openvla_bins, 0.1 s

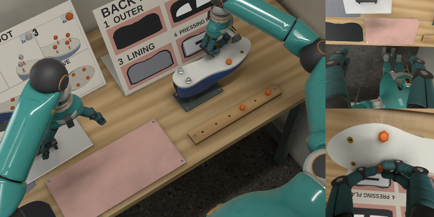R 167 -183 1566, 3 52 85, -76 56 -31, 6, tips 0 -13 130, 12 11 131, -12 10 132. L -207 61 1176, 4 52 85, 86 -46 24, 126, tips 0 75 145, 12 -74 147, -12 -74 147. Base. Camera 1386, -4 -52 -85

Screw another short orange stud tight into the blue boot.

128 128 128 130 151 166 0 128 128 128 128 128 128 128 128 128 128 128 128 128 128 128 255 128 128 128 128 128 128 128 128 128 128 128 128
